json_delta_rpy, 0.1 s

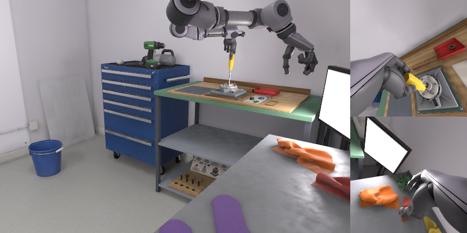R 380 -401 1121, 0 0 -100, 98 -17 0, 53, tips 15 13 124, 24 81 125, 5 81 126, -11 40 66, -27 38 59. L 414 377 1106, -3 5 -100, -48 -88 -3, 18, tips 16 -28 124, 22 -64 126, 5 -59 125, -12 -43 56, -28 -40 51. Base. Camera -215 -1330 1243, 15 95 -29, 99 -15 1

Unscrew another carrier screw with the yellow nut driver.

{"left": {"rotation": {"roll": -0.4, "pitch": 0.0, "yaw": -12.8}, "grip": 0.04}}
